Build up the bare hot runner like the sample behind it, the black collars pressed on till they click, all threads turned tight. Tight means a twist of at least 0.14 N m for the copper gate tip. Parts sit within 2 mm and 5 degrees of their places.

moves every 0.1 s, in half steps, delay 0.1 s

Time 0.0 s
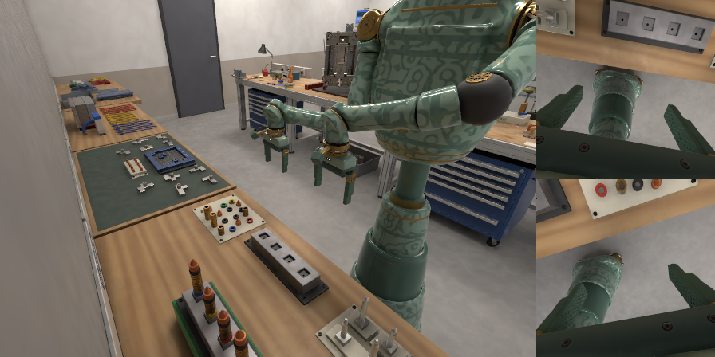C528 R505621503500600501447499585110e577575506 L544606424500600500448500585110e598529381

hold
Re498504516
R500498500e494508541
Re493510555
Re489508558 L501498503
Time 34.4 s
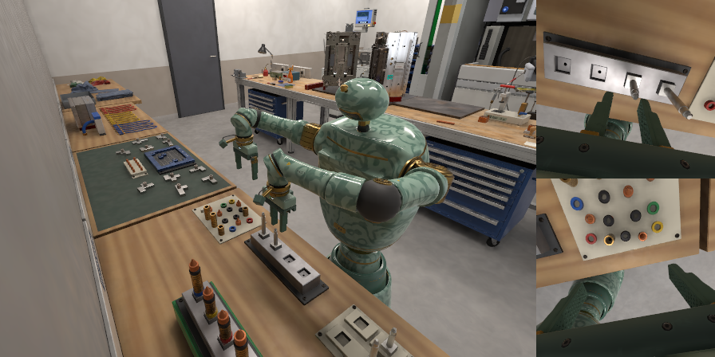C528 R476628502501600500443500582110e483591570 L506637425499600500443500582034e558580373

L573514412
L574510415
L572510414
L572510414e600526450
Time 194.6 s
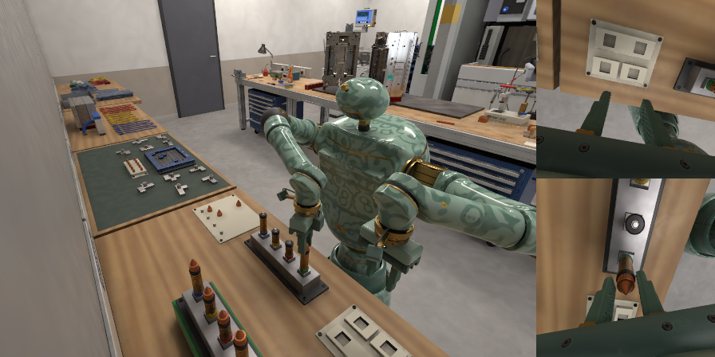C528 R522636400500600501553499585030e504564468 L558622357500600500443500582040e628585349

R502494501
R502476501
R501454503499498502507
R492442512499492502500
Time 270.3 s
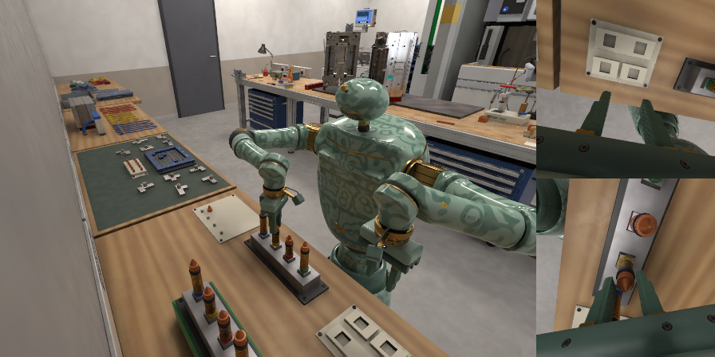C528 R502642429500600500468500405029e473591495 L558621357500600500443500582040e628585349

R502498501502388501500e501546491
R500498500499388502500
R500500500499388502500
R502500501500388500500
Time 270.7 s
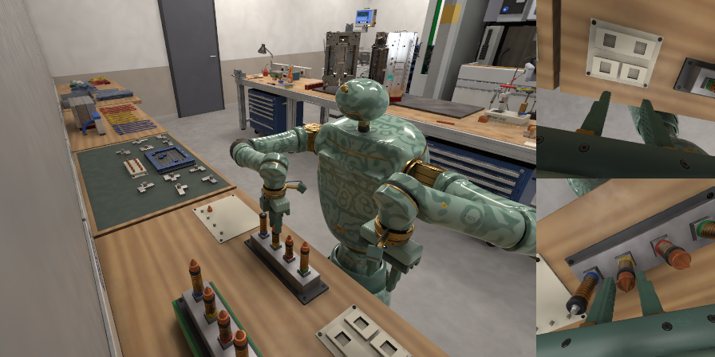C528 R502642429500600500548500413029e474601494 L558622357500600500443500582040e628585349

R502500501500390500500
R502500501499390502500e506526495
R502500501499390502500e503508499
R500498500500396500500e501500498
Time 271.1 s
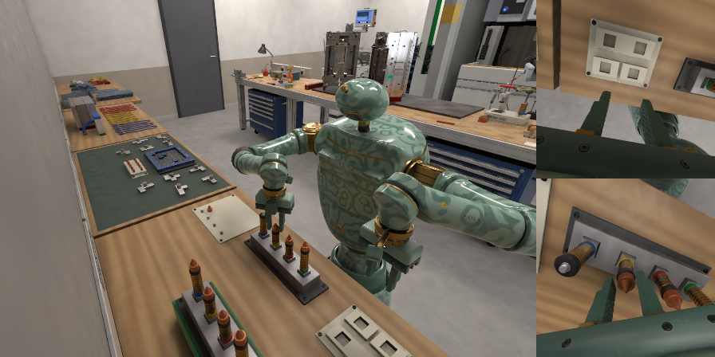C528 R502642429500600500597500477029e475608492 L558621357500600500443500582040e628585349

R500500500502434501500
R500500500
hold
R502498501498500499471
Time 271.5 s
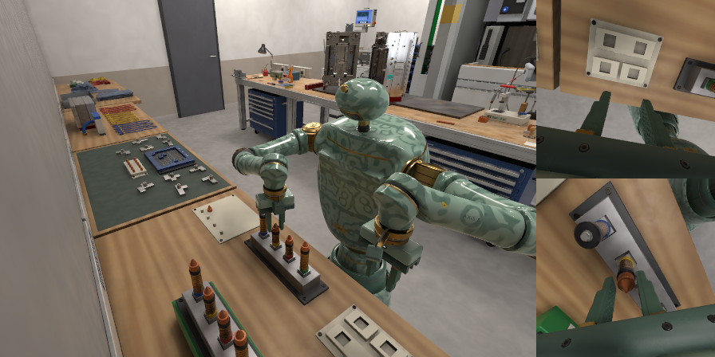C528 R502642429500600500596500527029e475608492 L558622357500600500443500582040e628585349

hold
hold
hold
R501500503500508500500
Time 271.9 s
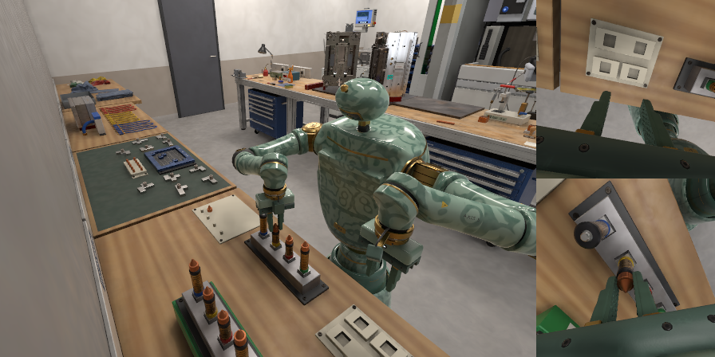C528 R502642429500600500596500527021e475609492 L558621357500600500443500582040e628585349

R501500503500546500500
R502500501500588500500
R500500500501608498500
R500500500501612498500
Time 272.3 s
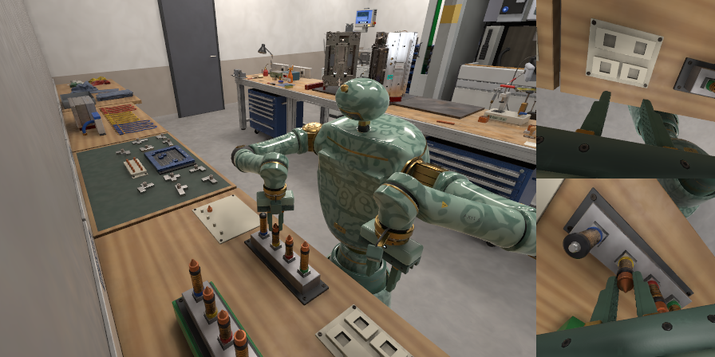C528 R502642429500600500600500494021e474605493 L558621357500600500443500582040e628585349

R502500501500612500500e497460508
R502500501500610500500
R499500502501610498500
R499500502501610498500
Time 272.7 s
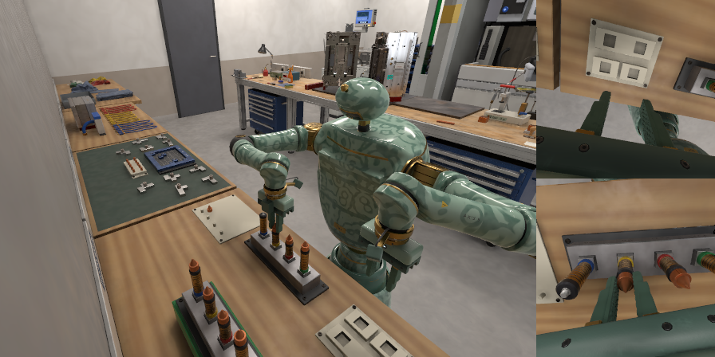C528 R502642429500600500562500422021e474595494 L558621357500600500443500582040e628585349

R500500500500612500500
R500502500500612500500
R499502502500610500500
R499502502500610500500
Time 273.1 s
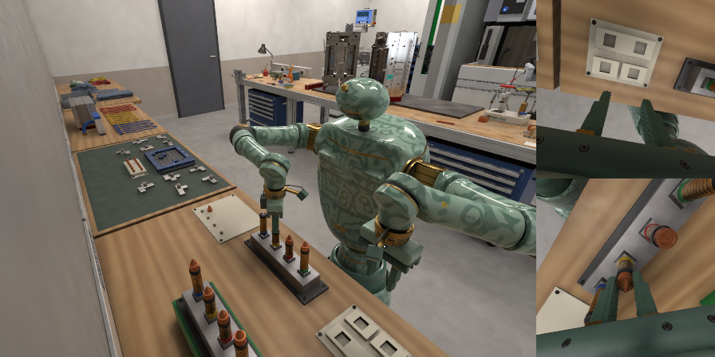C528 R502642429500600500484500401021e474585495 L558621357500600500443500582040e628585349

R499502502500610500500
R499502502500612500500
R499502502500612500500
R500502500500610500500
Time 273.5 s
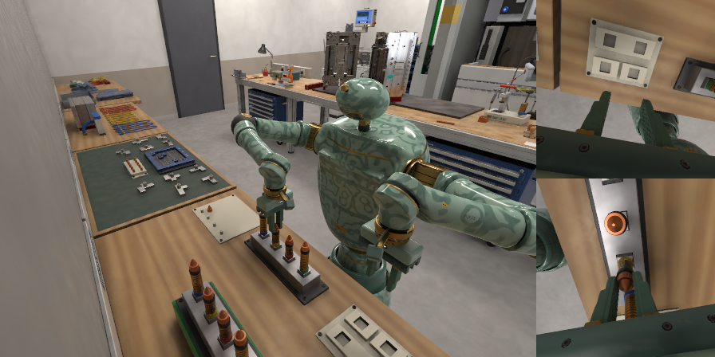C528 R502642429500600500416500445021e477575495 L558621357500600500443500582040e628585349

R501502503500610500500
R501502503500612500500
R499502502500612500500
R500504500500610500500
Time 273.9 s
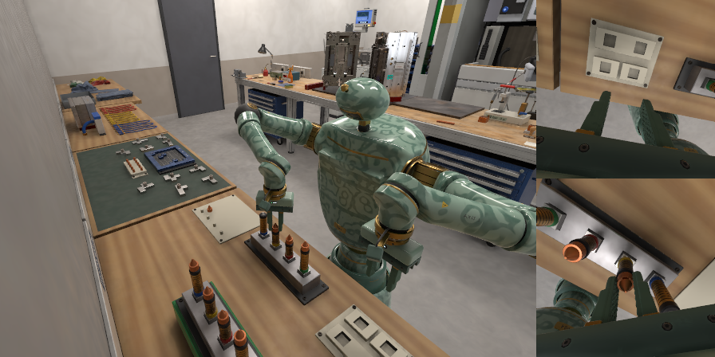C528 R502642429500600500403500525021e481566495 L558621357500600500443500582040e628585349

R499504502500610500500
R499504502500612500500e523472492
R499504502500610500500e511486498
R499504502500610500500e502500497
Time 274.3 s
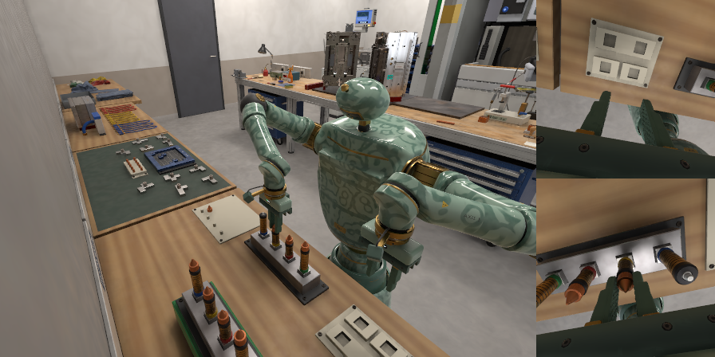C528 R502642429500600500454500589021e486558493 L558621357500600500443500582040e628585349

R501504503500612500500e508492496
R502504501500612500500
R500504500500612500500
R500504500500604500500
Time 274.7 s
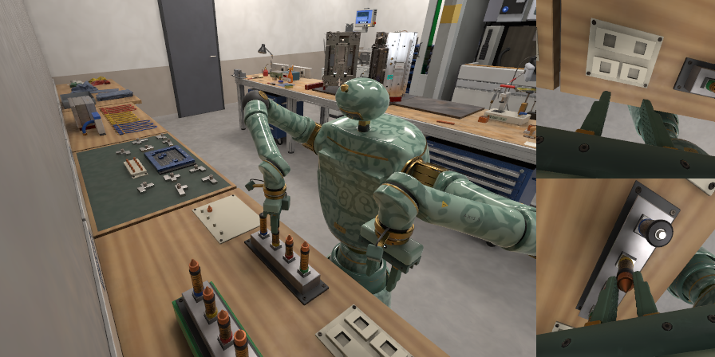C528 R502642429500600500534500594021e489555493 L558621357500600500443500582040e628585349

R502502501500566500500
R500502500500526500500
hold
hold
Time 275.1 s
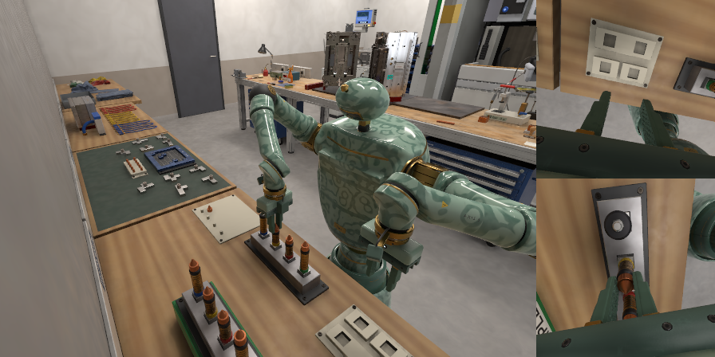C528 R502642429500600500575500566021e495550491 L558621357500600500443500582040e628585349

R500502500499500502510
R500502500499500502509
hold
hold
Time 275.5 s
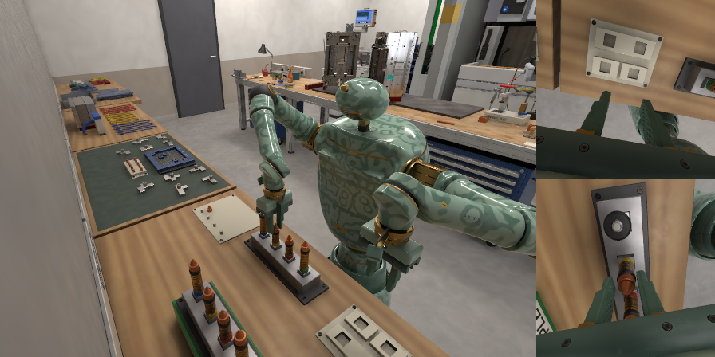C528 R502642429500600500575500566030e495550491 L558621357500600500443500582040e628585349

R503486502
R502466501
R495448507500494500507
R487442515501488498500
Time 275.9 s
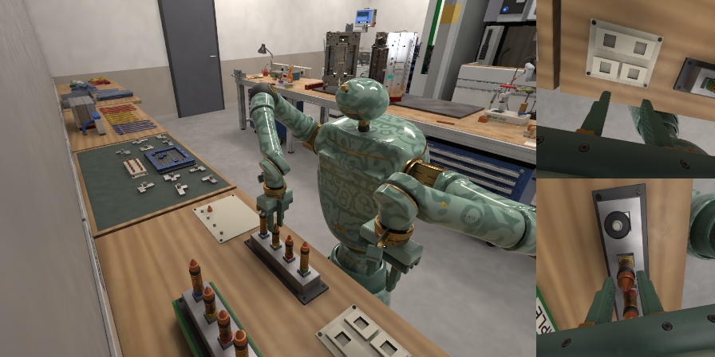C528 R502639429500600499575500566030e495549492 L558621357500600500443500582040e628585349

R472458529500480500500
R456490545502470501500
R454510549502464501500
R458510544500464500500
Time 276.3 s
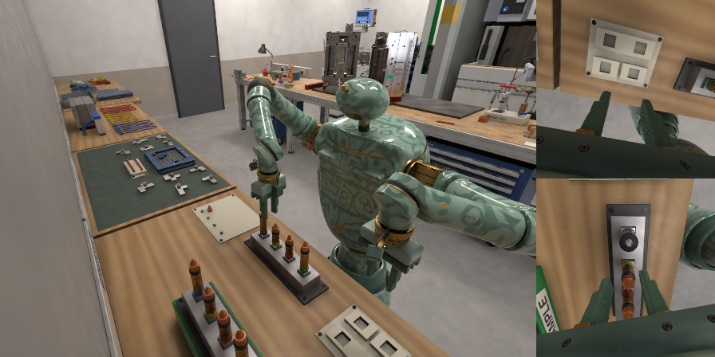C528 R496631435500600500565500576037e492547501 L558621357500600500443500582040e628585349

R464506538500464500500
R465508537502462501500
R462514541502462501500e463538547
R449520552500464500500e456552560
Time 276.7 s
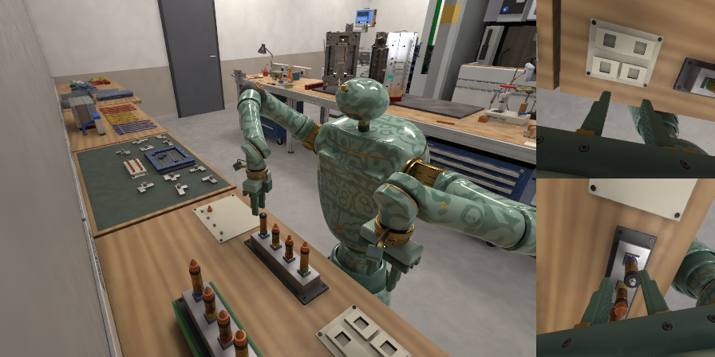C528 R488633444500600500541500591037e484552511 L558621357500600500443500582040e628585349

R442526559500464500500e460552568
R441528561502464501500
R444528556502464501500
R449528552500464500500
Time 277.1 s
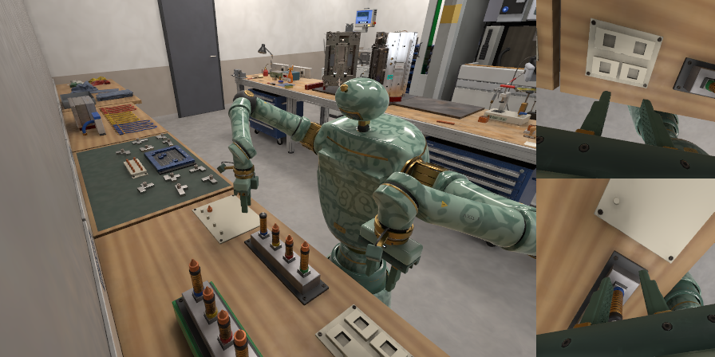C528 R476639456500600500514500599037e476563525 L558621357500600500443500582040e628585349

R450526551500464500500
R450524551502464501500
R453524550502464501500
R453524550502462501500
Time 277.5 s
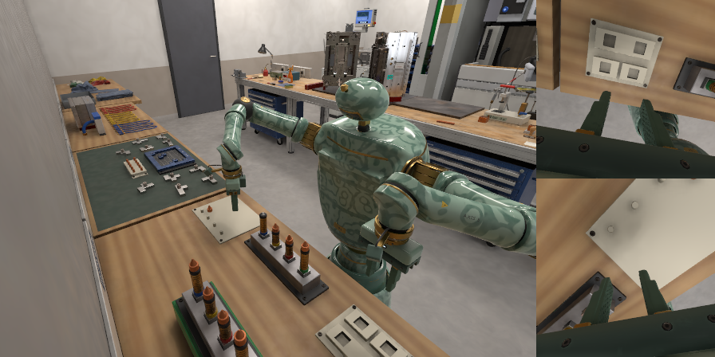C528 R465645467500600500487500599037e473572537 L558621357500600500443500582040e628585349

R451524549502462501500
R451524549500464500500
R451524549499464502500
R451524549499464502500
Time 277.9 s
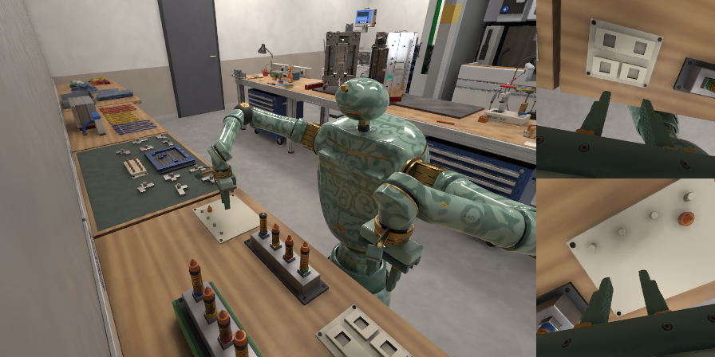C528 R455650478501600500460500592037e473580546 L558621357500600500443500582040e628585349

R451524549502462501500
R451524549502462501500
R451524549502464501500
R453524550499464502500
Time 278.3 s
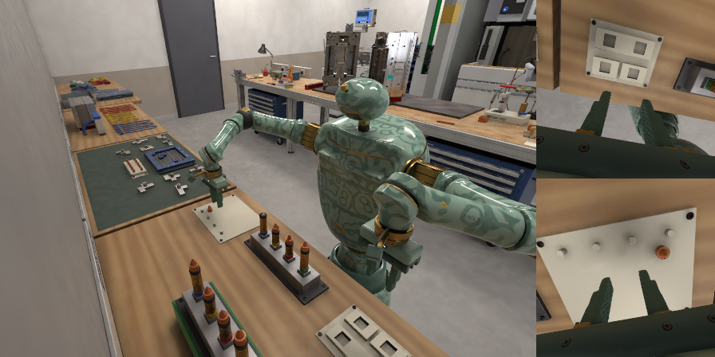C528 R444656489500600500436500577037e474587553 L558621357500600500443500582040e628585349

R456522545499468502500
R466516535500474500500
R481510521502484501500
hold
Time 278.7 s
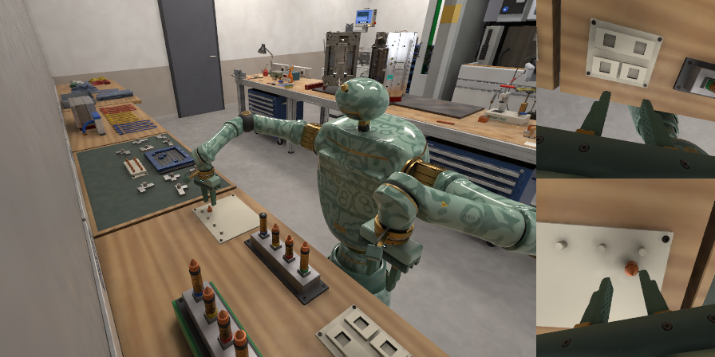C528 R435661498501600500420501560037e475591557 L558621357500600500443500582040e628585349

hold
R500498500500500500500
hold
hold
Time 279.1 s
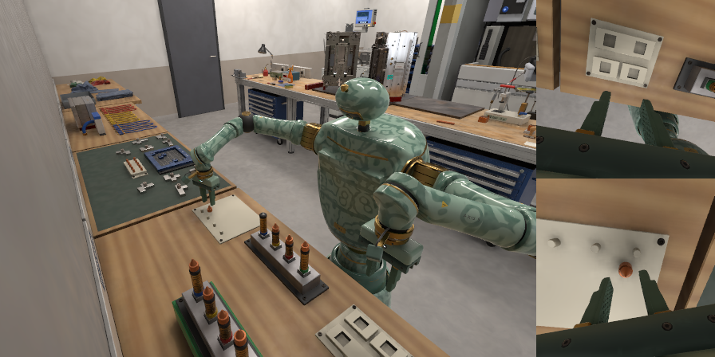C528 R434661499500600500418500558037e475592557 L558621357500600500443500582040e628585349

R502516501
R502532501
R500538500
R500536500
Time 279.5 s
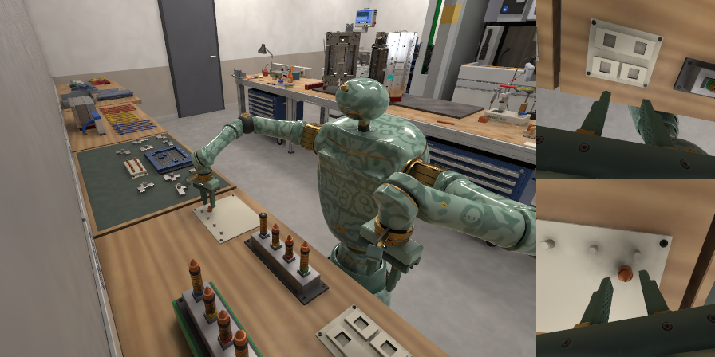C528 R434666499500600500418500558037e475593557 L558621357500600500443500582040e628585349

R500524500
R502512501
hold
hold
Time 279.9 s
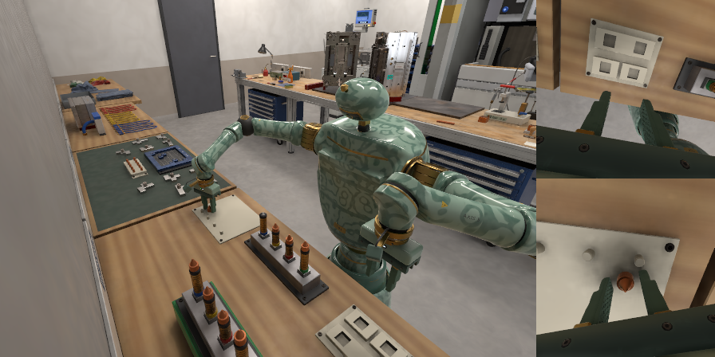C528 R434670499500600500418500558037e474595556 L558621357500600500443500582040e628585349

R500498500500500500464
hold
hold
hold
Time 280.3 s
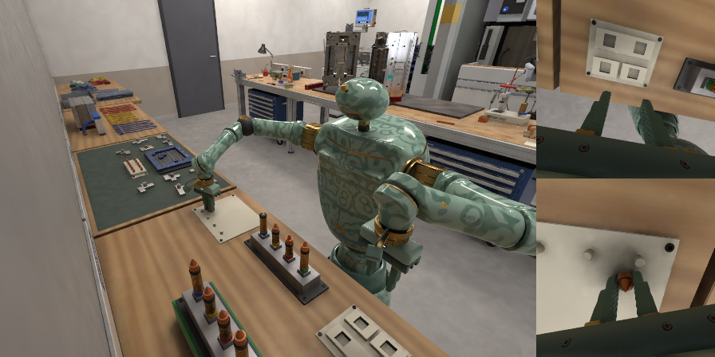C528 R434670499500600500418500558021e474595556 L558621357500600500443500582040e628585349

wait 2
R509494494500492500500e499488497
R519488484500484500500e499488497
R528478473500474500500
R536474469500468500500
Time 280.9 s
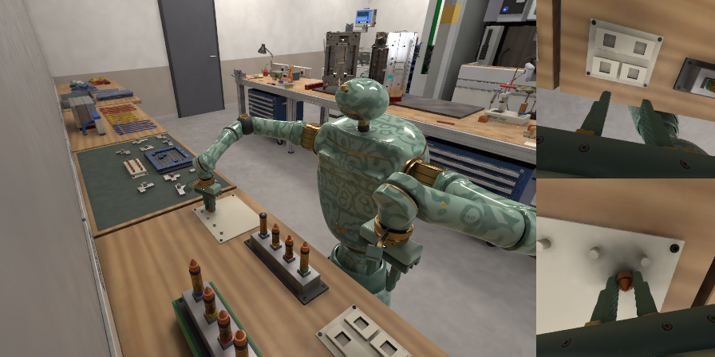C528 R436669498500600500415500553021e474594555 L558621357500600500443500582040e628585349

R540470464500464500500
R541472465500464500500
R540472464500464500500
R540472464500464500500
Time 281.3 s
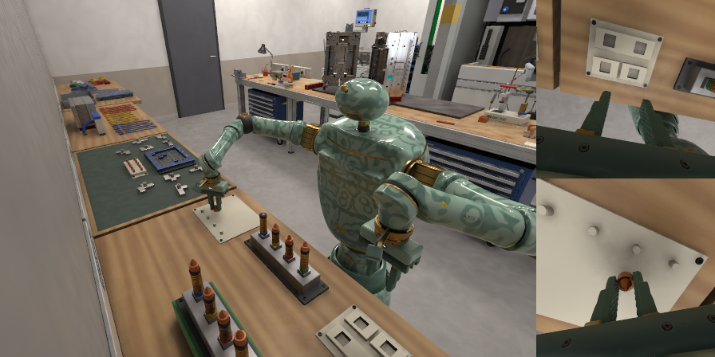C528 R444663490500600500404500530021e473592554 L558621357500600500443500582040e628585349

R541472462500462500500
R541472465501462498500
R540472464501464498500
R540472464500464500500
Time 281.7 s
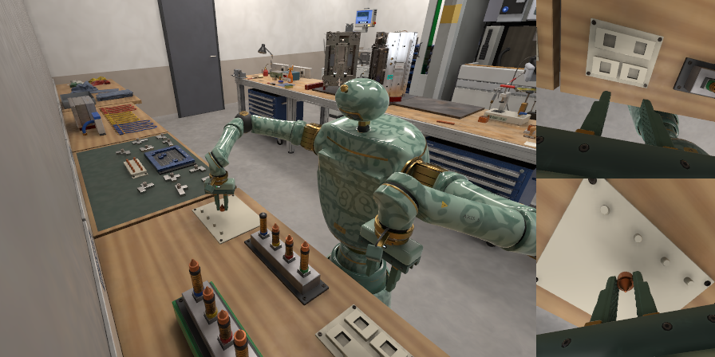C528 R452658482500600500400500502021e472589550 L558621357500600500443500582040e628585349

R541472462498464499500
R540472464500464500500
R540472464500464500500e496480468
R540472464500464500500e497476469
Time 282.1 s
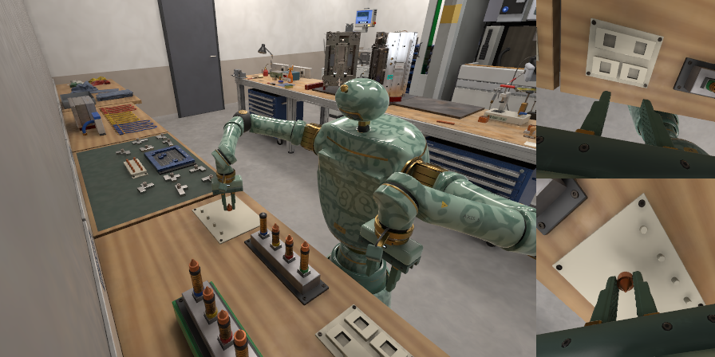C528 R460652474500600500403500475021e471587545 L558621357500600500443500582040e628585349

R541472465500464500500e497480469
R541472465500464500500
R540472464500464500500
R540472464498464499500
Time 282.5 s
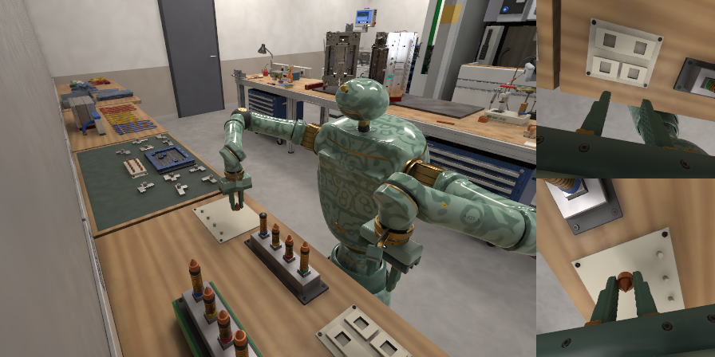C528 R469646466500600500414500450021e470582537 L558622357500600500443500582040e628585349

R542470464498464499500
R545470460500464500500
R547468457500464500500
R548468455500464500500
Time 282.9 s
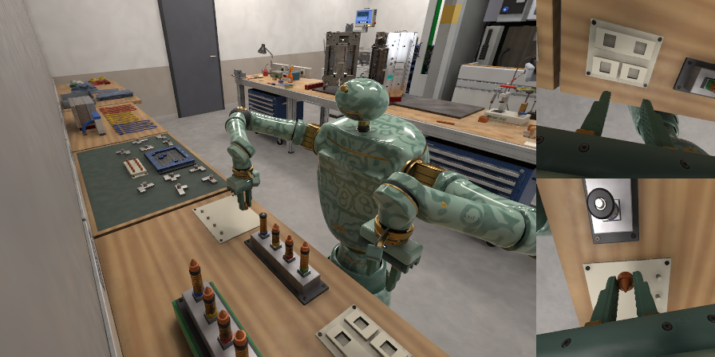C528 R477640458500600500430500428021e470579529 L558621357500600500443500582040e628585349

R546470459500464500500
R543474462500464500500
R537480467500464500500
R531486473500466500500
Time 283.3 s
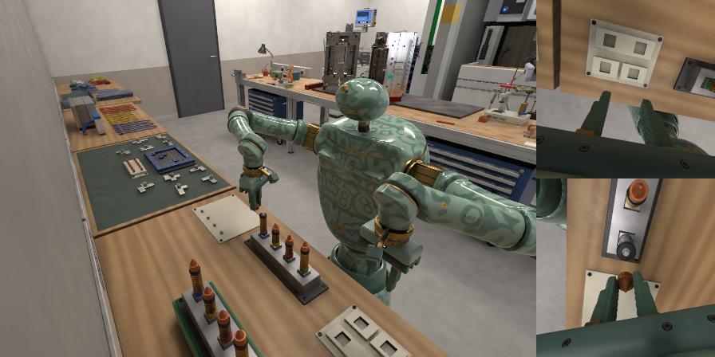C528 R487633448500600500453500412021e471576518 L558621357500600500443500582040e628585349

R524490480498472499500
R514494487498480499500
R506498495500490500500
hold
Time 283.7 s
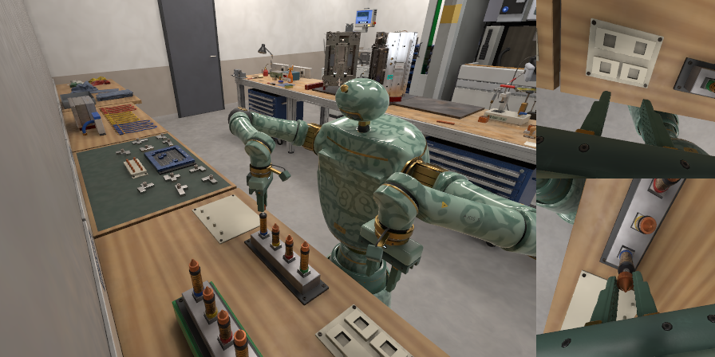C528 R492631444500600500472500404021e472576513 L558621357500600500443500582040e628585349

R502498501500500500500
hold
R499500502
R499506502
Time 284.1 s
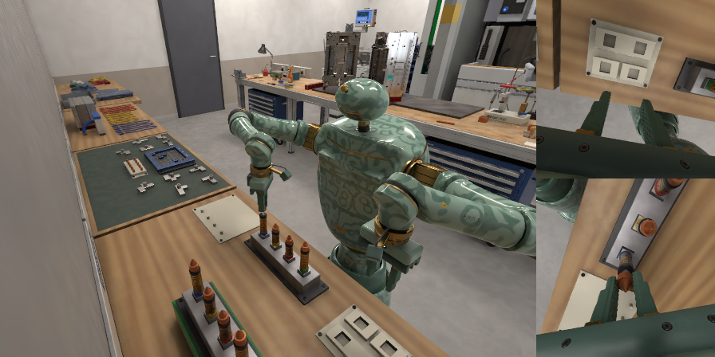C528 R492631443500600500474500404021e472576512 L558621357500600500443500582040e628585349

R500512500
R500516500
R502514501
R502510501
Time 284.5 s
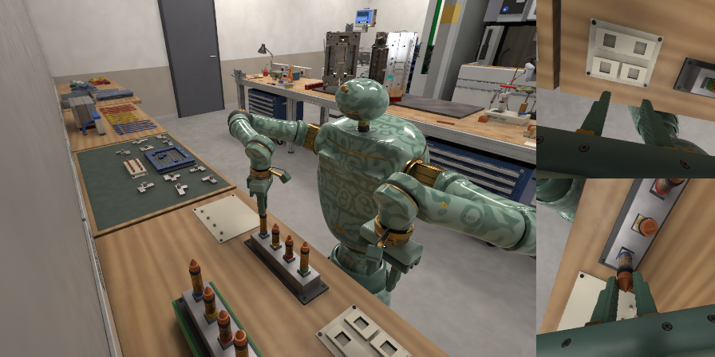C528 R492634443500600500474500404021e471577512 L558621357500600500443500582040e628585349

R500506500500508500500
R500504500500544500500
R500504500500584500500
R502504501500604500500
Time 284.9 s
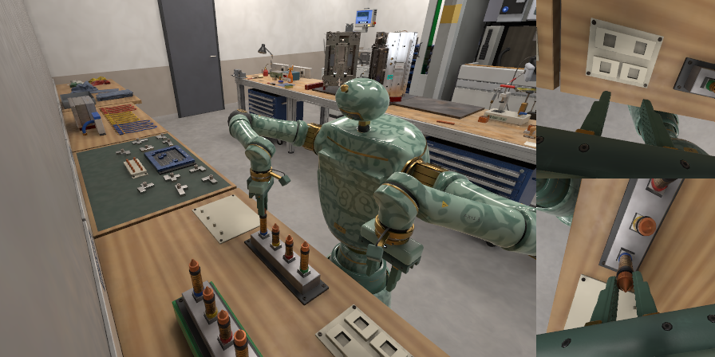C528 R492635443500600500453500412021e472574512 L558621357500600500443500582040e628585349

R502504501500610500500
R500506500500610500500
R499506502500610500500
R499506502500610500500
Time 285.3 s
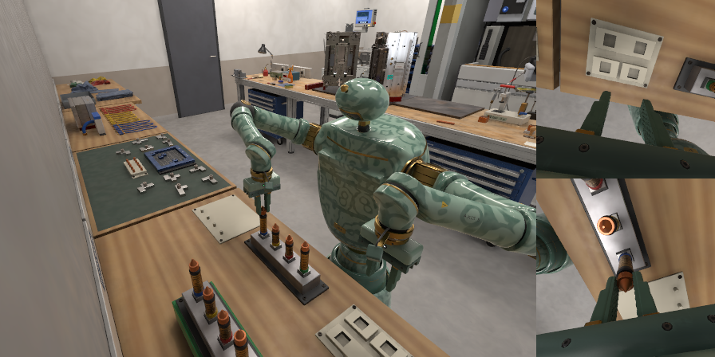C528 R492635443500600500404500472021e476566512 L558621357500600500443500582040e628585349

R500506500500610500500
R499506502500610500500
R499506502500610500500e530456489
R499506502500610500500e522468493
